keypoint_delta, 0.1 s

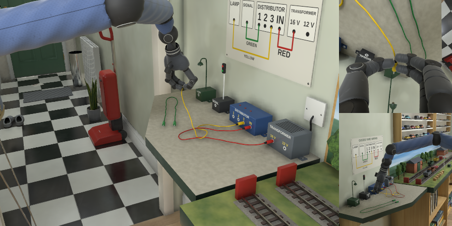R 51 470 1413, 23 93 29, -82 3 57, 1, tips 0 -14 159, 15 7 160, -15 12 161. Base. Camera 577, -1 38 92, 100 2 0

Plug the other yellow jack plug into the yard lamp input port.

R515520525468504514479498512t500513492i500491495m500488493 B500500500
